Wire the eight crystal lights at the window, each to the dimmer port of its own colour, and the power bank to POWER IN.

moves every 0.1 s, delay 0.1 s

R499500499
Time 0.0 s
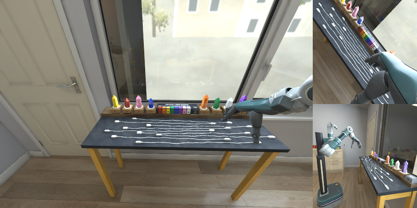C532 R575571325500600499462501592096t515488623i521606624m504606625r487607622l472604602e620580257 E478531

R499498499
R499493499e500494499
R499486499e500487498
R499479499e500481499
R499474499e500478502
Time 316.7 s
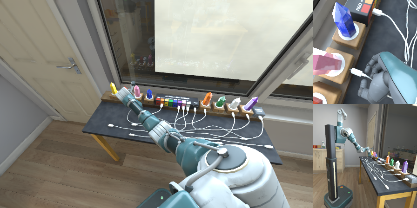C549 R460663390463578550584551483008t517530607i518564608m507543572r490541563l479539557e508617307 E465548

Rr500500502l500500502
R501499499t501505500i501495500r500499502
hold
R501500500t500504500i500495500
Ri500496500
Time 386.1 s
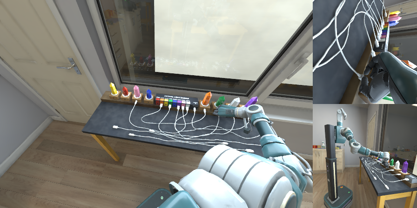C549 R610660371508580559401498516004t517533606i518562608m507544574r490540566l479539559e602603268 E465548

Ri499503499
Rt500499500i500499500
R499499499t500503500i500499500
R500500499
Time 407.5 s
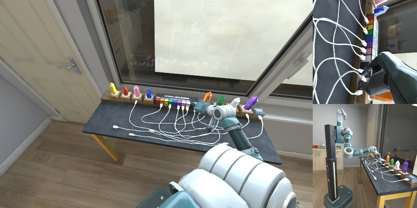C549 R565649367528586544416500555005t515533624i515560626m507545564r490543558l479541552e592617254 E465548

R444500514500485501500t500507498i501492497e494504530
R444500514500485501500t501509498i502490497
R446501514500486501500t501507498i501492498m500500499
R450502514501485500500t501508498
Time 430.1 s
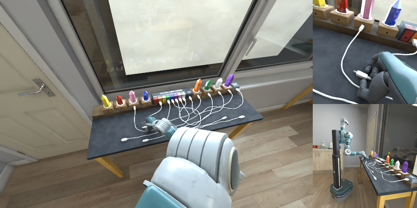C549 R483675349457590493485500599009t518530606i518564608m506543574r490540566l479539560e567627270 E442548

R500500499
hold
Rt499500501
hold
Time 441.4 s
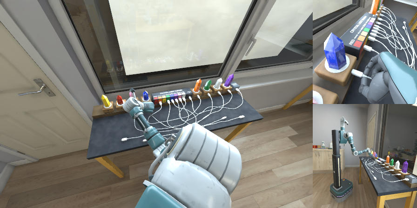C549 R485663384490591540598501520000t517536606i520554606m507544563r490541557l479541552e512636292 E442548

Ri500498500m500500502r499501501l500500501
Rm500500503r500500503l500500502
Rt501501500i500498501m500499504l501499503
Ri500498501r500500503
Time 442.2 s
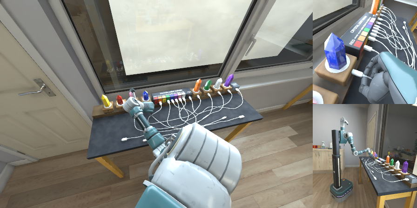C549 R485663384490591541598502520000t517537606i519555608m506543569r490541562l478540556e512636292 E442548

R499498497t500498500i499504500m500499504r500500502
R500494495t500498501r500500502
R501487493i500502501m500501502r500500502
R502480491e503500501
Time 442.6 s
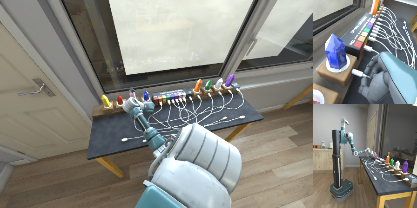C549 R486660381490591541598502521002t517534607i518560608m506543573r490541564l478539559e513636289 E442548

R503477489m500501501r500499501e504500501
R503482491r500499501
R501491495i500499500
R500497498r500500501
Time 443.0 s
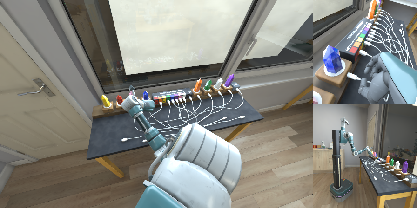C549 R486654379490591541598502521003t517534607i518560608m506544574r490540565l478539559e514637290 E442548

hold
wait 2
Rt500497504i498505506
Rt500485514i497519515
Rt501467517i497535516
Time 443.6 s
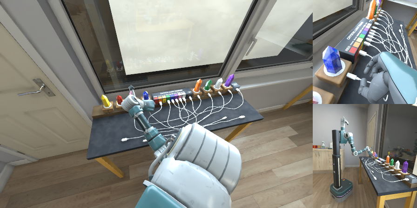C549 R486654379490591541598502521018t518525617i516573621m506544574r490540566l478539559e514637290 E442548

Rt501460511i498535508
Rt498469502i500526499
Rt497485498i501512498
hold
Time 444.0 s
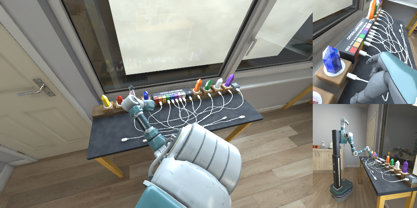C549 R486654379490591541598502521070t516489623i515605624m506544574r490540566l478539559e514637290 E442548

hold
hold
R501490496t500508501i500497501
R500481493501497501500t499513502i499492502
R496480487501491502500t499515501i499488502
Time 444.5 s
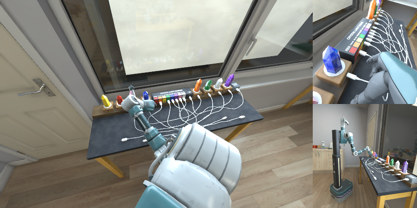C549 R486652378489591541598502521066t516493624i516604624m506544574r490540566l478539559e514637289 E442548

R492486480501485502500t500512500i500486501
R487492474502481502500t500510500i500489500
R484496471502480503500t500511500i500491500e524505480
R482499469502480503500t500514500i500490500e528503483
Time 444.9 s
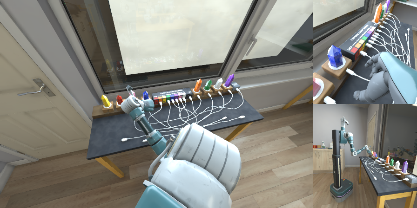C549 R482647371478589540591504541042t515508625i515588626m506544574r490540566l479539559e521639283 E442548

R482499469502481503500t500512500i500490500e534500491
R482500469501481503500t500509500i500490500e533499492
R482499470501480503500t500508500i500488500e528499490
R482500470501480503500t500500499i500495499e524499486
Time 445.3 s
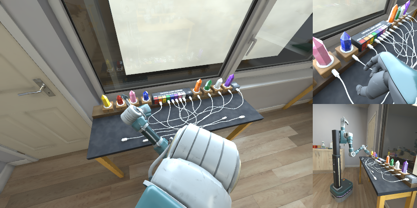C549 R474647359465587534576506564022t515522625i515575626m506544574r490540566l479539559e533639279 E442548

R482499470502480503500t501511497i501486497m500500498r500500498l500500499e523498487
R482499469502481503500t500503500i500495500m500500501r500499500l500500501e523497489
R482499470502481503500t501505499i501494499m499500500r500500499l501500500e523496491
R482500470502481503500t501514497i502486496m500500498r500501498l501500498e522495493
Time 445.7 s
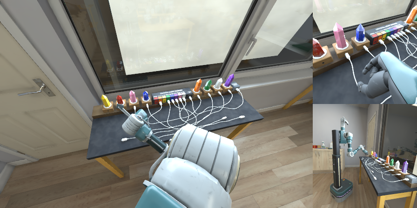C549 R466647345452585524553506584010t515529624i516564625m506543574r490540565l479539559e542638274 E442548

R482500470501480503500t500499500i500499500m500500501r500500501l501500500e521494493
R482502471501480503500t500506499i500494499m500500499r500500499l500500499e518495489
R483506473502480503500t499492503i498510503m500500502r500500502l500500502e519494491
R485513477502480504500l500500501e524492498
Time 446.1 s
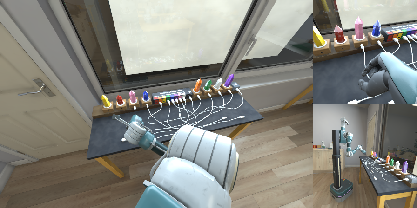C549 R458648334444582511528506596002t516534623i516558624m506543573r490540565l479539559e549636271 E442548

R489518482502481503500t499494501e528489506
R494522490501481503500
R497523495502480503500
R500521499502480503500
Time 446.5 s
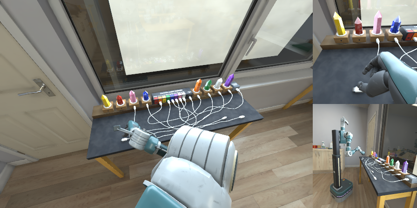C549 R455655329440580499505505600011t515528624i515565626m506544575r490540566l479539560e560631275 E442548

R501519499502481503500
R501516500501486502500
R500514500500491502500
R500509499500495501500
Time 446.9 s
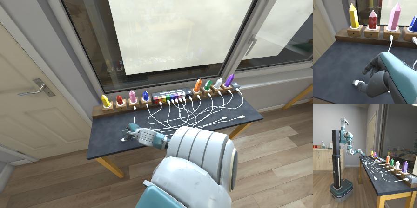C549 R454662329439578487481502598011t515528624i515566626m506544575r490540566l479539560e568624283 E442548

hold
hold
hold
R499500499
R499502498
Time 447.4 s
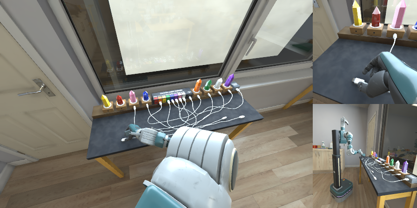C549 R454664329439578485478502598011t515528624i515566626m506544575r490540566l479539560e568624284 E442548

R498504498501501499500
R498505497
R498505497
R499505498501500500500
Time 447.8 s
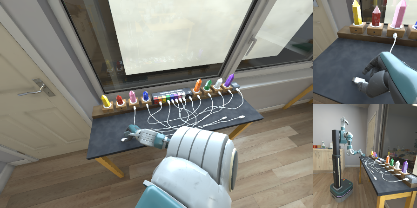C549 R454665328439578486479502598011t515528624i515566626m506544575r490540566l479539560e567625282 E442548

R499506499
R499506498
R499505498501500499500
R500505498
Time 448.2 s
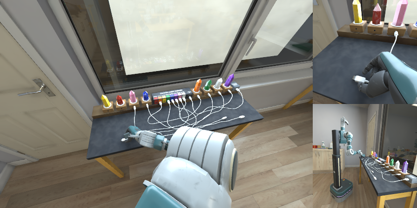C549 R454668328439578486479501598011t515528624i515566626m506544575r490540566l479539560e566626281 E442548

R500505499
R500506499
R500505499
R500505499
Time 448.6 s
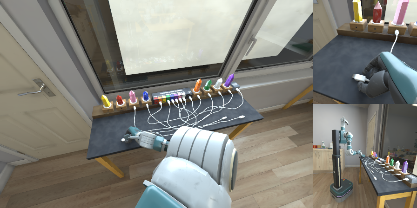C549 R454670328440579487479500598011t515528624i515566626m506544575r490540566l479539560e566627280 E442548

R500505499
R500500499
hold
Rt499499501
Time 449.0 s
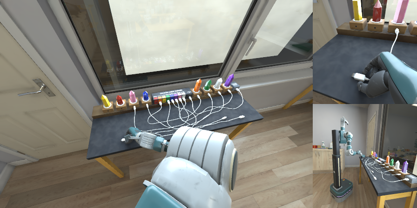C549 R454671328440579487479500598011t515528624i515566626m506544575r490540566l479539560e566627280 E442548

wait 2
R499500499
Rt500502500i500498500
Rt500506500i501494500
R499501499501501500500i501494500
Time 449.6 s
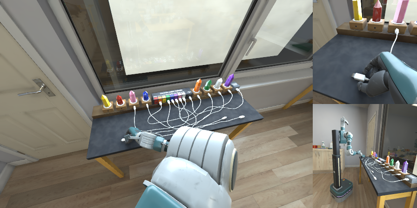C549 R454670328440579487479500598010t515529625i515565626m506544575r490540566l479539560e566627280 E442548

Rt500506500i501493500
Rt499503499i500497499
Rt500508497i501491497m500500498r500500498l500500499
Rt500514495i502485494m500500497r500500497l500500497
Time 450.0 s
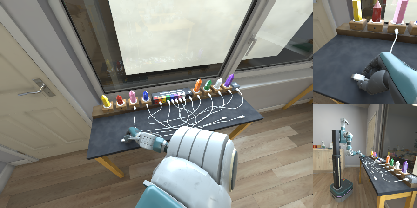C549 R454670328440579488480500598005t516532625i516561626m506544575r490540566l479539560e565627279 E442548

Rt501517494i503484494m500500497l501500497
Rt501517494m500500497r500500497
Rt500516495i502486495m500500497r500500497l501501497
Rt500511497i501490497m500500497
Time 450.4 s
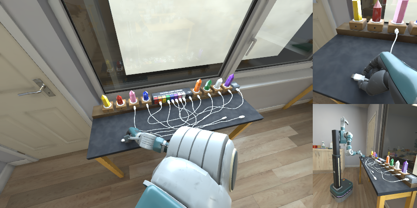C549 R454671328440579488480500598004t516533624i517560625m506544571r490540562l479539556e565627279 E442548

Rt499508498i500493498m500500497r500500497l500500498
R500498500t500509497i501491497m500500497r500500497l500500498
R499489503i501491497m500500497l500500498
R498477506500502500500t500508498i501492498m500500497r500501498l500501498
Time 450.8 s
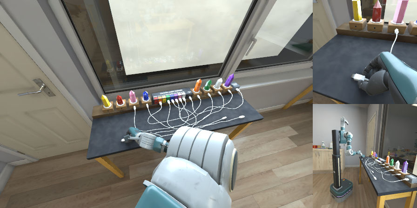C549 R454670328440579488480500598004t515533624i516560626m506544567r490540559l479540553e566627280 E442548

R497467509500509500500i501493498
R497464513500516500500m500501499r499502499e482513489
R498465520500520500500l500501500e474516490
R499470529500520500500t501510497i502490497m500500499
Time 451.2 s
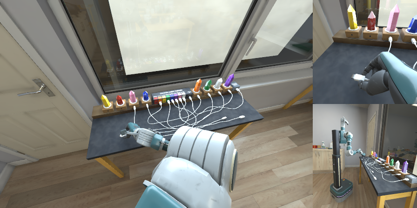C549 R453658332439579497494500600005t515533624i515560626m507545565r490542557l479541552e559631277 E442548

R501480537500520500500t501512496i502489496m500500499r500501499
R503489542500520500500t501509498i501492498l500500499
R507496542500520500500t501508498e471509507
R513499540500520500500e476506507
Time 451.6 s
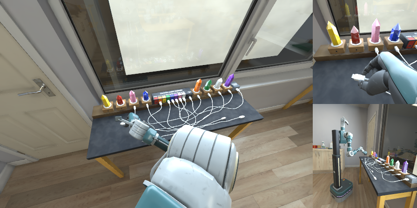C549 R454650348440579513522501598005t515533624i516561626m507545564r490543557l478541551e547636278 E442548

R522500536500520499500l501500501e483504503
R530500531500520499500r500500501e488503499
R536499524500520500500e494503495
R540499519501520500500m500500501e497502493
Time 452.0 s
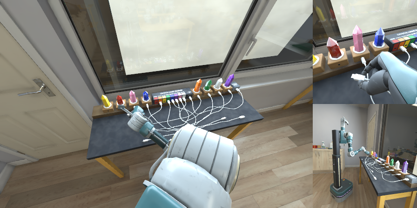C549 R466651364447579530551501586005t515533624i515561626m507545564r490543557l479541552e542637278 E442548

R542500517500520500500e498502493
R542500517500520499500e497501495
R541500517500520499500e495501498
R541499517500520500500e494501500
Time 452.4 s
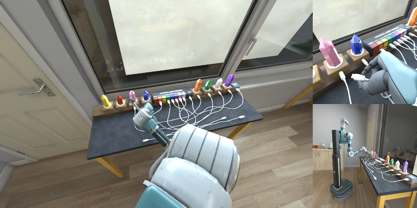C549 R483651372458580543573501569005t515533624i515561626m507545564r490543557l479541552e540638276 E442548

R540499516500520500500e494502502
R539500516500520500500e495500507
R534502515500520499500e496499512
R529505514500520499500e493499514
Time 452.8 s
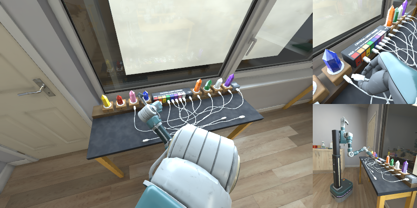C549 R499651379471580553589502546005t515533624i515561626m507545564r490543557l479541552e539638278 E442548

R520510512500520499500e489500515
R512514510500518500500e484500513
R504516507500512500500t500507498e486500509
R500514504500506500500e491501504
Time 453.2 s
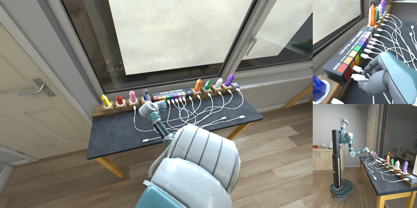C549 R505656383484580558597501525005t515533624i515561626m507545564r490543557l479541552e533638282 E442548

R499508501
hold
hold
R497498501501504501500
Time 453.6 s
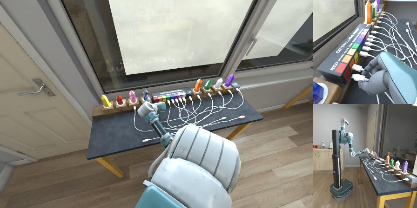C549 R505658384486580558597501522005t515533624i515560626m507545564r490543557l479541552e533638282 E442548

R495496503501507502500
R494496504
R497498503500502500500
R500499502
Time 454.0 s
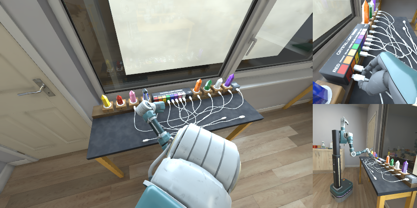C549 R503658386488579560599502516005t515533624i515560626m507545564r490543557l479541552e528638285 E442548

R501499502
R500499502
R499499502
R499499501
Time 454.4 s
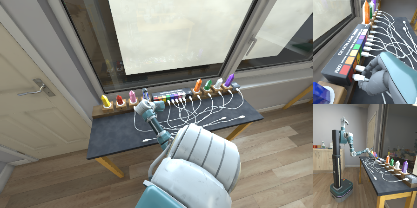C549 R503658387489579560599502516005t515533624i515561626m507545564r490543557l479541552e527638286 E442548

R499499502t502508498i502491497
Rt503510497i502489496m500500499r500500499
R499499501t503511497i502488496l500500499
Rt503513496i502486495
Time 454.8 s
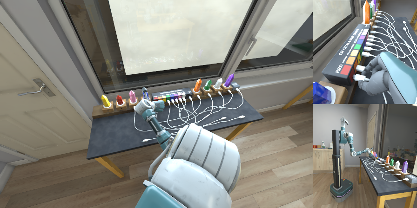C549 R503658388489580560599502516004t515533624i516560626m507545564r490543557l479541552e527638286 E442548

Rt502515496i502485495m500500499
Rt503516495i503484494
R499500501r500501499
R499500502500501501500
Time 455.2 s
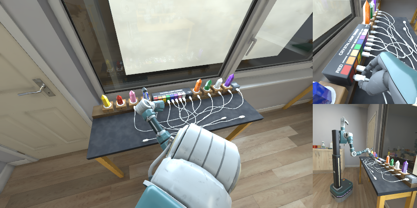C549 R503658388489580560599502516004t515533624i516560625m507545563r490543557l478541551e527638286 E442548

R498500503500502502500
R498500504500502503500
R498501504
hold
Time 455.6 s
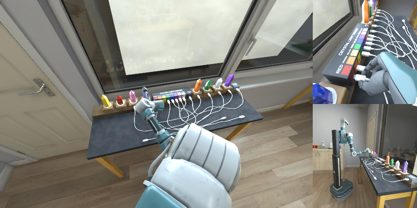C549 R503658389488580559599505513004t514534624i516560625m507545563r490543556l478541551e525638287 E442548

hold
hold
R497501503502500495500t506515495
R496501503503500490500
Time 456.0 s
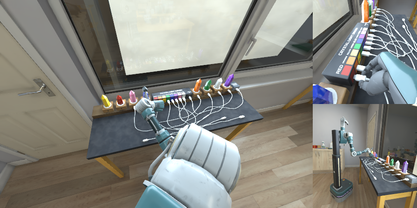C549 R502658389490580560599503513004t513534624i516560625m507545563r490543556l478541551e525638288 E442548

R496501503502500491500
R497500503501500497500
R499500504500499505500
R500500504499499511500
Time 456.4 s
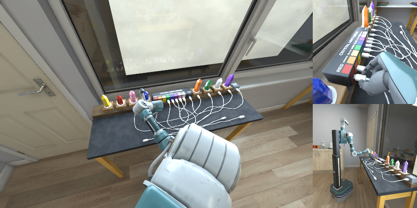C549 R502658389493579560599499513003t514535624i516561626m507545563r490543556l478541551e525638288 E442548

R501500504498500513500e503499500
R501500504498500512500
R500500504499500508500
R499500503500500503500
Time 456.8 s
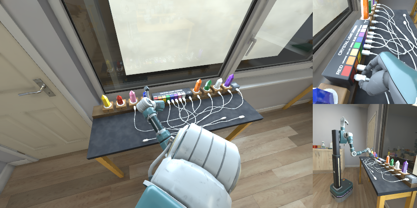C549 R503658389482579558598513512004t514534624i516560625m507545563r490543556l478541551e526638287 E442548

R497500503501500495500t507515495
R496500503503499489500
R496500503503499490500
hold
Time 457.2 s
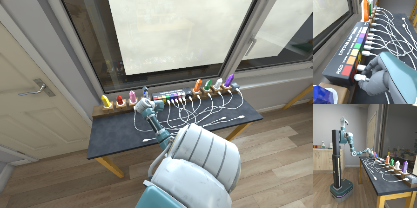C549 R502658389490579560599502513003t515534624i516560625m507545563r490543556l478541551e526638288 E442548

hold
hold
R498500504500500501500t507524491i504475489m500500501r500499501
R498500505t509536483i507464481
R498500506500501501500t509536482i507464480r499500500
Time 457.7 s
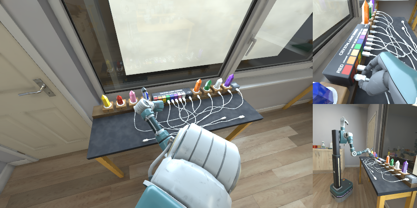C549 R502658389491580560599502513003t515534624i516560625m507545563r490543556l478541551e525638288 E442548

R498500506i507463480m500500499
R498500506501500501500i508464480
hold
hold
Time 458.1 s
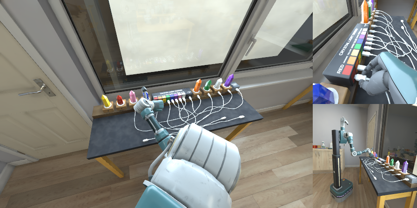C549 R502658390490580560599503512002t514535624i516560625m507545563r489543556l478541551e525638289 E442548

hold
R499501502t506519493i504480492
R501501500t501500500i500499500
R502501498t500499500i500501500
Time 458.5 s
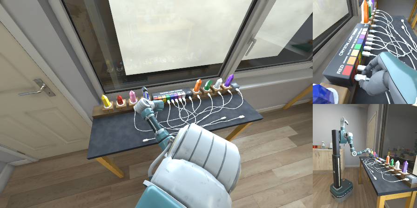C549 R503658389490579560599503512004t513534624i516561626m507545563r489543556l478541551e525638288 E442548

R502501496t500499500i499501500
R502501491500498500500t500499500i499502500
R503501488500496500500t500498500i499503500
R504501486500494499500t500498499
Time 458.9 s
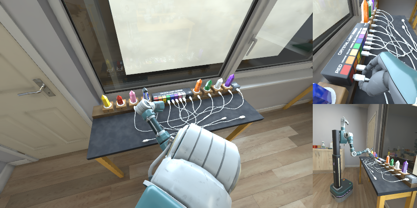C549 R504659386489579560599503515007t514532624i515564626m507545563r489543556l478541551e528638284 E442548

R503501488501493499500
R501501492501495499500t501498500m500499505r500498503l500500503
Ri500499500m500499504r500499503l500499503
Rt501499501i500499500m500499507r500498506l501498506
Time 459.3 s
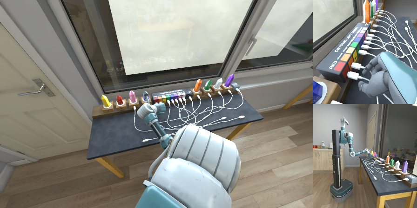C549 R504660383486579560598502521010t514529624i515565626m507544566r490542559l478541553e531639281 E442548

hold
Rr500500504l500500503
R500498500t501504500i501494500m499501505r500500504l500500503
R499497501t501505500
